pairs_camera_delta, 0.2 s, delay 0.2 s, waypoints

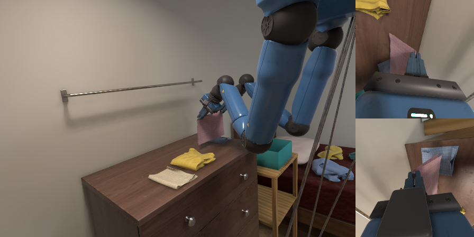R 261 -47 1174, -43 66 62, 57 73 -38, 8. L 120 -10 1036, -43 66 62, -57 -73 38, 2. Base. Camera 558, -10 -98 -18

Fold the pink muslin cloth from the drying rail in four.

R: position x=+12 y=+20 z=-6 rotation rx=+0.4 ry=-0.1 rz=+0.4 grip=-3 | L: position x=+12 y=+20 z=-6 rotation rx=+0.6 ry=+0.0 rz=+0.3 grip=+2 | base forward=+0 left=+0 turn_left=+0.0
